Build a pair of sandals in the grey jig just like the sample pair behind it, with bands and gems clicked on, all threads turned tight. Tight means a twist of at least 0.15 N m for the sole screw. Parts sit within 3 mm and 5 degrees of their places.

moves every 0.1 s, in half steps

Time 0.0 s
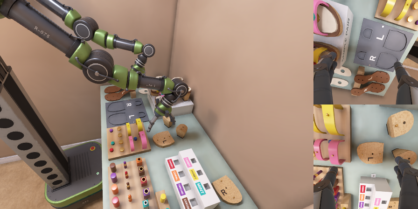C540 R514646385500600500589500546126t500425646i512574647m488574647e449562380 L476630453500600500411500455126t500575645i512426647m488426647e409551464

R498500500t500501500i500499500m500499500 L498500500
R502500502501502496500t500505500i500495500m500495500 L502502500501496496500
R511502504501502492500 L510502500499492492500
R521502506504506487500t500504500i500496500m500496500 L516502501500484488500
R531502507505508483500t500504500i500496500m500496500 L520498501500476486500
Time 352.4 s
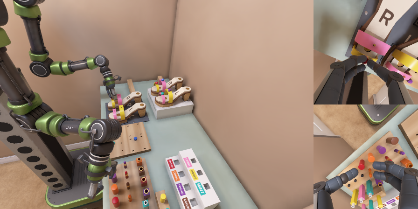C540 R459645310500600501532500595028t500476629i512522630m488522631e386607355 L430654456500600500562500422001t500512645i512494644m488493644e335605456

L498526502t500501500i500492504m500492504
Li500490505m500491505
Li500489506m500490506
Li500488506m500489506
Li500487506m500488506
L498526502i500486507m500487507
L498516502i500485507m500486507
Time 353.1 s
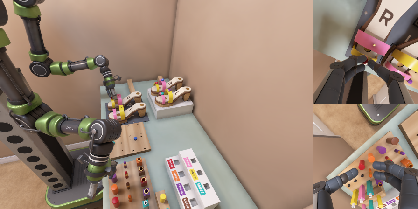C540 R459645310500600501532500595028t500476629i512522630m488522631e385607355 L431654456500600500562500422003t500513645i512493644m488492644e335605456

L498500502i500484507m500486507
L500480498i500484506m500485506
L504458490i500484506
L522442466500502498500i500499500m500499500
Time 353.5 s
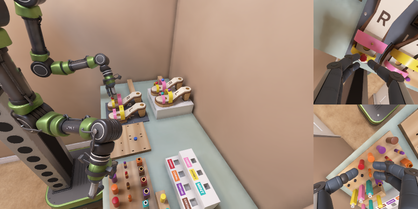C540 R459645310499600500532500595028t500476629i512522630m488522631e386607355 L431650455500600500562500422017t500513645i512478651m488479651e335605457

L542444434i500508497m500508497
L562460404500504500500t500507500i500503496m500502496
L573476384500504500500t500511500i500496497m500496497
L579490376498506500500t500509500
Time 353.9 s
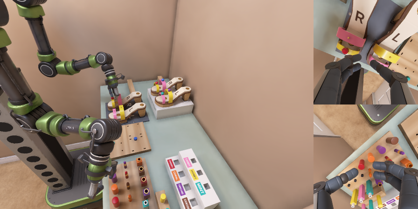C540 R459645310500600500532500595028t500476629i512522630m488522631e386607355 L441644440500600501561501420022t500520646i512481647m488481647e344606460

L579496374
L581500372498506500500
L581500372
L581502372498506498500
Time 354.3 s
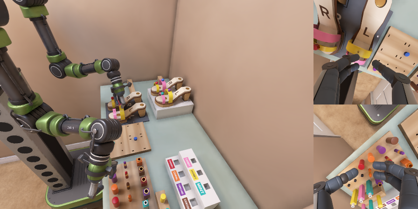C540 R459645310500600500532500595028t500476629i512522630m488522631e386607355 L454643420499600501558501419028t500523646i512478647m488478646e361607458

L581502372498506498500
L579504372
L579508374500504498500
L577524378500504500500
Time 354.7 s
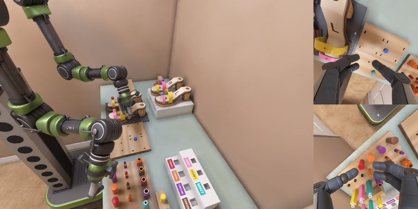C540 R459645310500600500532500595028t500476629i512522630m488522631e386607355 L467644399500600501556501417028t500523646i512478647m488478646e378604450

L573546386500504500500
L562572406498504500500
L544594432498504498500
L526598458
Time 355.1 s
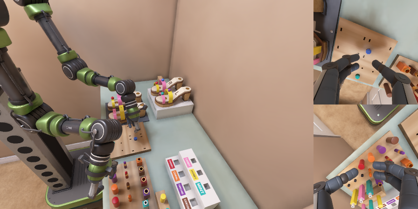C540 R459645310499600500532500595028t500476629i512522630m488522631e386607355 L477655384499600501554501416028t500523646i512478647m488478646e391598440

L510584480
L502558494
hold
L498514502
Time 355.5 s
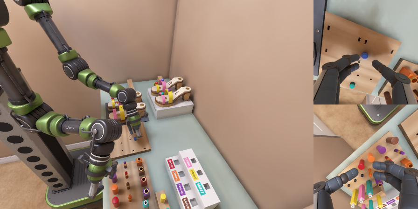C540 R459645310499600500532500595028t500476629i512522630m488522631e386607355 L478664382500600501554500416028t500523646i512478647m488478646e394596438

hold
hold
hold
L500512504
L500524506
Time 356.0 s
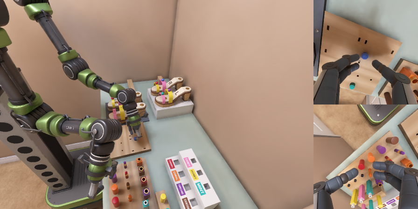C540 R459645310499600500532500595028t500476629i512522630m488522631e386607355 L478665383500600500554500416028t500523646i512478647m488478646e394596438

L500538506
L500544504
L500540502
L498530500
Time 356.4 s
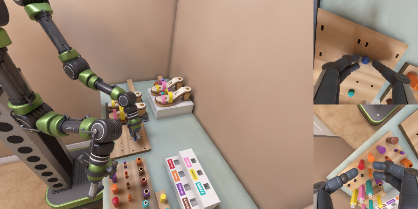C540 R459645310499600500532500595028t500476629i512522630m488522631e386607355 L478671383500600500554500416028t500523646i512478647m488478646e395595438

L498518500
hold
hold
Lt500496500i500504500m500504500
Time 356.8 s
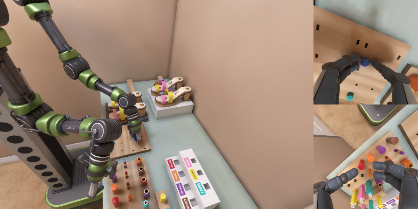C540 R459645310500600500532500595028t500476629i512522630m488522631e386607355 L478672383500600500554500416028t500523645i512478647m488478646e395595438

Lt500489500i500512500m500511500
Lt500497499i500503499m500502499
Lt500493498i500505499m500505499
Lt500491497i500506498m500507498
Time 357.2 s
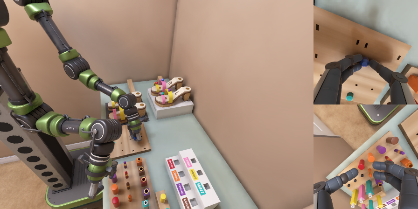C540 R459645310499600501532500595028t500476629i512522630m488522631e386607355 L478673383500600500554500416014t500516644i512484646m488484646e395595438

hold
Lt500494498i500506498
Li500506498
hold
hold
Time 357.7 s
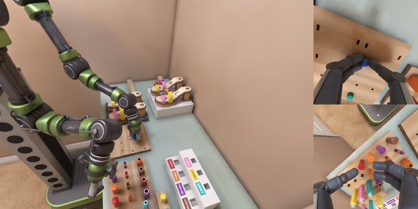C540 R459645310500600500532500595028t500476629i512522630m488522631e386607355 L478673383500600500554500416012t500514644i512485646m488485646e395595438

L498486500
L498466502
L496432506
L494404512498498500500
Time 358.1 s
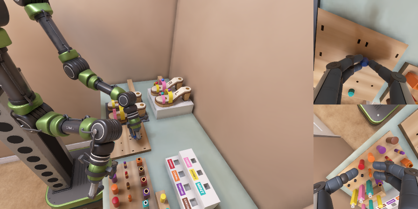C540 R459645310499600501532500595028t500476629i512522630m488522631e386607355 L478668383500600500554500416012t500514644i512485646m488485646e394596438

L486384526
L476380546500498500500
L464394570500496500500
L452416592
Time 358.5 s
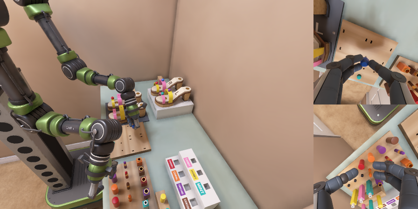C540 R459645310499600501532500595028t500476629i512522630m488522631e386607355 L475650389501600499555499416012t500514644i512485646m488485646e388599443

L445446612502494502500
L439470622502494502500
L437488628502494502500
L435498630500494500500
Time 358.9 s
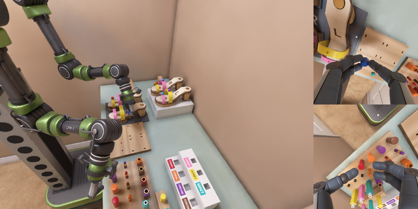C540 R459645310499600501532500595028t500476629i512522630m488522631e386607355 L466642408500600500557500418012t500514644i512485646m488485646e377604451

L435502630500494500500
L435502630500494500500
L435502630502494502500
L435502630502494502500
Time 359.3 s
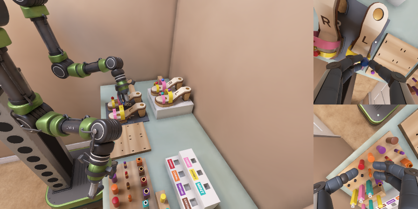C540 R459645310500600501532500595028t500476629i512522630m488522631e386607355 L456642429501600499560499420012t500514644i512485646m488485646e363607458

L435504630502494502500
L437504628502494500500
L441508618
L449512604502496500500
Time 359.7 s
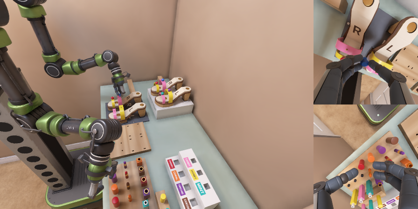C540 R459645310500600501532500595028t500476629i512522630m488522631e386607355 L446643449500600499563499422012t500514644i512485646m488485646e351607459

L462516576
L474520548
L486516526500498500500
hold
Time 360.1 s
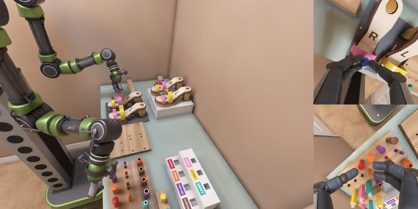C540 R459645310500600500532500595028t500476629i512522630m488522631e386607355 L441645459500600500564500423012t500514644i512485646m488485646e347607458

hold
hold
hold
L502512498504500506500
L502522498506500512500
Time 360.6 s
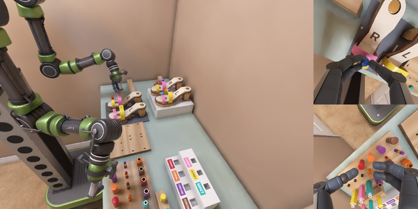C540 R459645310500600500532500595028t500476629i512522630m488522631e386607355 L441646460500600500564500423012t500514644i512485646m488485646e347607458

L502530498
L502532500
L500528500500498502500
L500522500
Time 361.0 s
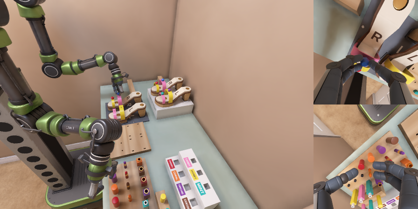C540 R459645310499600500532500595028t500476629i512522630m488522631e386607355 L442650460495600502564505423012t500514644i512485646m488485646e349607459

L498516500
hold
hold
Li500505499m500507497
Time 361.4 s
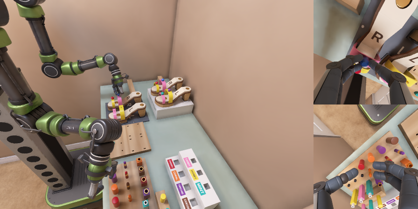C540 R459645310500600500532500595028t500476629i512522630m488522631e386607355 L441652460495600502565505424012t500514644i512485646m488485646e349607459

hold
hold
Lt500497499i500502499m500503499
Lt500499500i500500499m500500501
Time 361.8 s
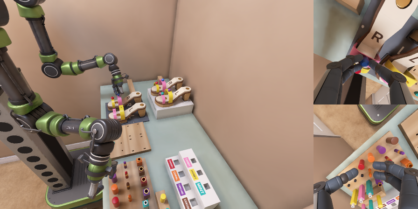C540 R459645310500600500532500595028t500476629i512522630m488522631e386607355 L441652460495600502565505424013t500515644i512485646m488485646e349607458

Lt500501500i500498500m500498500
Lt500503500i500497500m500497500
Lt500504500i500497500m500497500
hold
Lt500503500
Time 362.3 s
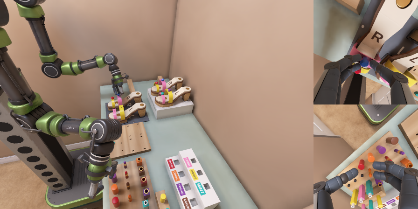C540 R459645310500600500532500595028t500476629i512522630m488522631e386607355 L441652460495600502565505424020t500518644i512481646m488482647e348607458

hold
L500496500t500502500
L498488500500500498500
L498480500498500494500m500499500
L498478500498500492500t500501501i500499500
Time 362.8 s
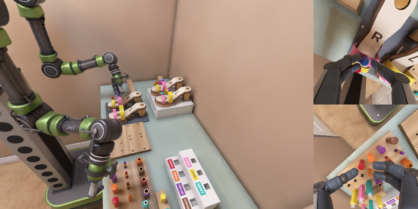C540 R459645310500600500532500595028t500476629i512522630m488522631e386607355 L441650460496600502565504424022t500520644i512481646m488481647e348607458

L498482500498500492500m500499500
L498490500498500494500t500501501m500499500
hold
hold
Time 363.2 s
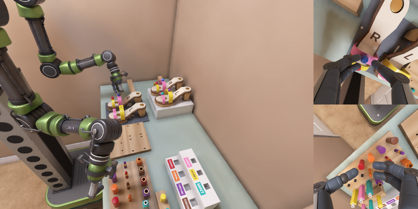C540 R459645310500600500532500595028t500476629i512522630m488522631e386607355 L441648460500600500565501424024t500521645i512480646m488480647e347607458

Lt500495500i500504500m500505500
hold
Lt500495500m500505500
Lt500495500i500504500m500505500
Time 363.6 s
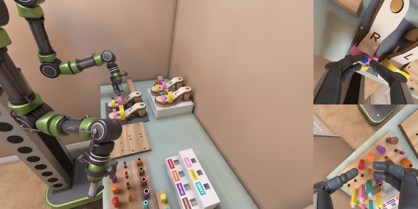C540 R459645310500600500532500595028t500476629i512522630m488522631e386607355 L441648460500600500565500424016t500517645i512484646m488484647e346607458

Li500504501m500504500
Li500504501
Lt500493497i500504498m500505498
Lt500499500i500502500m500501500
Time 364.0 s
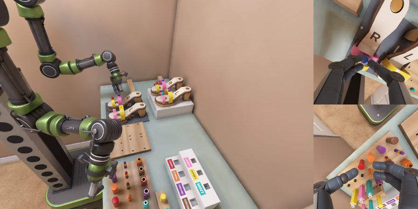C540 R459645310500600500532500595028t500476629i512522630m488522631e386607355 L441648460500600500565500424006t500512645i512488647m488489646e346607458

L498506500
L498512500
L498518500
L498520500
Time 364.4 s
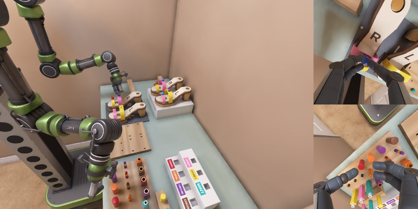C540 R459645310500600500532500595028t500476629i512522630m488522631e386607355 L441649460500600500565500424006t500512645i512488647m488489647e346607458

L500522500
L500524500
L500520502t500501500
Li500500499
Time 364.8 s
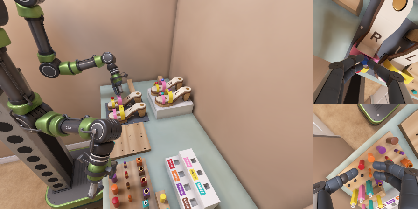C540 R459645310500600500532500595028t500476629i512522630m488522631e386607355 L441650460500600500565500424007t500512645i512488647m488488646e346606458

hold
L500516500
hold
Lt500496498i500503499m500503499
L500512500
L500498500t500496499
L500482500
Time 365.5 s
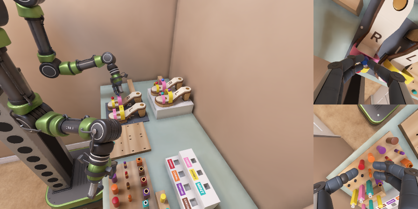C540 R459645310500600500532500595028t500476629i512522630m488522631e386607355 L441650460500600500565501424007t500512644i512488646m488488646e346607458

L502468496
L506458486500502500500m500504499
L516464462500504500500t500498499i500503499m500503499
L528476436500506500500t500509502i500493502m500493502
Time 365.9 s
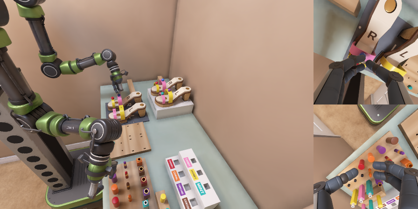C540 R459645310500600500532500595028t500476629i512522630m488522631e386607355 L443645456500600500564501423000t500508643i512491645m488492645e348607458

L541488406500506500500t500515502i500487502m500486502
L549496386500508500500
L549498372500508500500
L545500366498510500500
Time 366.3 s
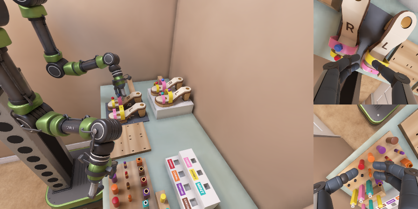C540 R459645310500600500532500595028t500476629i512522630m488522631e386607355 L451643439499600501560501420027t500523646i512479647m488478647e355607460

L535500362498510498500
L525502360498510498500
L511502358498510498500
L501502358498508500500
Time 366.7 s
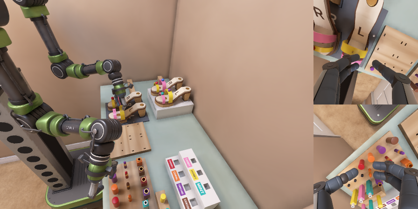C540 R459645310499600500532500595028t500476629i512522630m488522631e386607355 L455643416500600501556501417028t500523646i512478647m488478647e364606457

L491502358498508500500
L481502358498508500500
L473508360498508500500
L469518364500508500500
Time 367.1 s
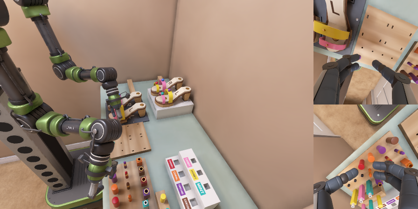C540 R459645310499600500532500595028t500476629i512522630m488522631e386607355 L452644394499600501552501415028t500523646i512478647m488478647e370605451

L469542374500508500500
L471566388498508500500
L478588416
L484598444
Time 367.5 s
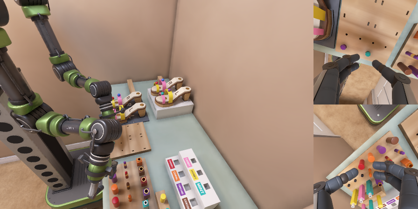C540 R459645310500600500532500595028t500476629i512522630m488522631e386607355 L448654376499600501549501413028t500523646i512478647m488478647e373604445

L490586472498502498500
L496566490
L498538498
L498520500
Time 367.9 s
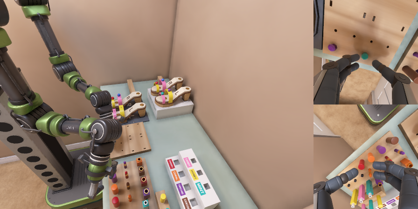C540 R459645310500600500532500595028t500476629i512522630m488522631e386607355 L448664374500600500548500412028t500523646i512478647m488478647e373604444

hold
hold
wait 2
L498512502
L498524504
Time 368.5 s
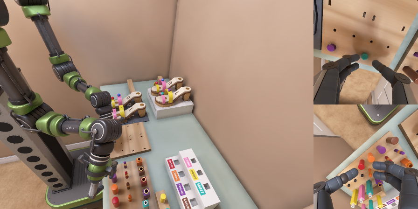C540 R459645310500600500532500595028t500476629i512522630m488522631e386607355 L447665374500600500548500412028t500523646i512478647m488478647e373604444

L498536504
L498542504
L498538502
L498530502
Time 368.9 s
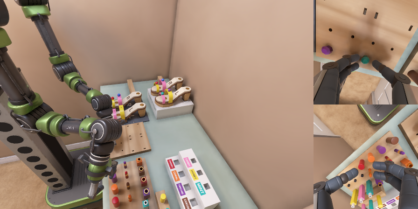C540 R459645310500600500532500595028t500476629i512522630m488522631e386607355 L447671374500600500548500412028t500523646i512478647m488478647e373604444

L498520500
hold
hold
Lt500496500i500505500m500505500
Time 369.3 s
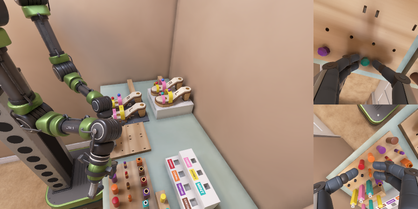C540 R459645310500600500532500595028t500476629i512522630m488522631e386607355 L447672374500600500548500412029t500523645i512478647m488477647e374604444

Lt500491500i500508500m500509500
Lt500496499i500503499m500504499
Lt500493498i500506498m500507498
Lt500491497i500508498m500508498
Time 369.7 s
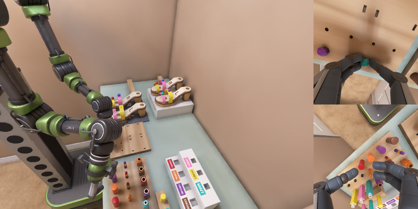C540 R459645310499600501532500595028t500476629i512522630m488522631e386607355 L447673374500600500548500412015t500516644i512484646m488484646e374604444

L498504502
Lt500494498
Lt500494498i500506498
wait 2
L498490504
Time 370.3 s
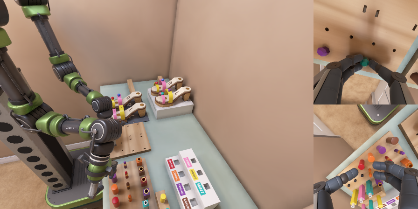C540 R459645310500600500532500595028t500476629i512522630m488522631e386607355 L447673374500600500548500412012t500515644i512485646m488486646e373604444

L498476510500498500500
L494462530500496500500
L490454554500494500500
L486450588500492500500
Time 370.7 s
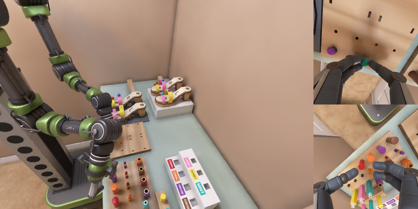C540 R459645310499600501532500595028t500476629i512522630m488522631e386607355 L447668378500600500550500413012t500515644i512485646m488486646e371605447

L483446612500490500500
L481444628500488500500
L479444636500486500500
L477446638502486500500
